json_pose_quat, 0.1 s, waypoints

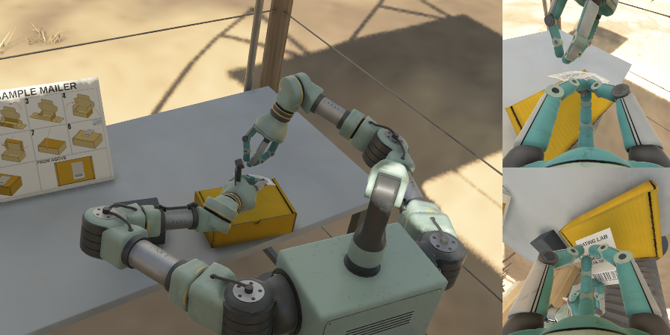R 633 -73 180, 1 42 -91, -88 -43 -21, 9, tips 0 -12 147, 11 7 146, -10 6 146. L 545 -43 177, 64 -72 -27, -46 -64 62, 0, tips 0 7 146, 6 -2 145, -7 -4 147. Base. Camera -630 634 1291, 69 -39 -62, -40 -91 12
{"right": {"position": [0.633, -0.073, 0.180], "rotation": [0.189, -0.839, 0.499, 0.106], "gripper": 0.009, "thumb": [0.000, -0.012, 0.147], "index": [0.011, 0.007, 0.146], "middle": [-0.010, 0.006, 0.146]}, "left": {"position": [0.545, -0.043, 0.177], "rotation": [0.421, 0.795, -0.059, 0.433], "gripper": 0.000, "thumb": [0.000, 0.007, 0.146], "index": [0.006, -0.002, 0.145], "middle": [-0.007, -0.004, 0.147]}, "base": [0.000, 0.000, 0.000]}

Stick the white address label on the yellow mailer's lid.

{"right": {"position": [0.633, -0.073, 0.178], "rotation": [0.186, -0.840, 0.499, 0.103], "index": [0.011, 0.007, 0.147], "middle": [-0.010, 0.007, 0.147]}, "left": {"position": [0.544, -0.046, 0.143], "rotation": [0.423, 0.793, -0.059, 0.434], "thumb": [0.000, -0.001, 0.140], "index": [-0.006, 0.004, 0.137], "middle": [0.007, 0.005, 0.138]}, "base": [0.000, 0.000, 0.001]}
